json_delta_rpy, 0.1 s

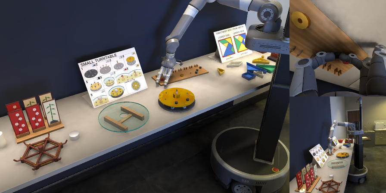R 667 105 19, 10 4 -99, 5 100 4, 11, tips 0 -20 157, 30 115 165, 0 14 159, -30 119 162. Base. Camera 79 1804 972, 35 -77 -53, -92 -40 -4

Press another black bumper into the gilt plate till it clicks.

{"arm": {"position": {"x": -0.2, "y": 1.0, "z": 14.0}, "grip": 0.00, "thumb": {"thumb_x": 0.0, "thumb_y": 1.9, "thumb_z": -0.4}, "index": {"index_x": 0.0, "index_y": -2.4, "index_z": 1.7}, "middle": {"middle_x": 0.0, "middle_y": -2.0, "middle_z": -1.1}, "ring": {"ring_x": 0.0, "ring_y": -2.9, "ring_z": 2.4}}}
